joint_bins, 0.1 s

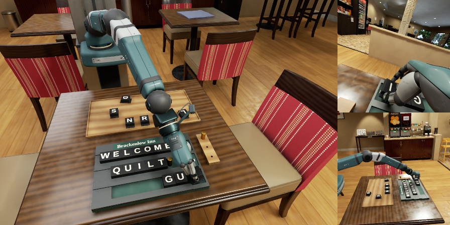R joints -12 70 52 9 34, 855 197 803, 21 39 -90, 96 -26 11, 21, tips 15 21 124, 15 70 126, 7 44 64. Torso joints 556. Camera 1182 -1 1328, -74 25 -62, 32 95 1

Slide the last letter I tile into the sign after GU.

128 128 129 127 128 17 128 128 128 128 128 128 128 128 128 128
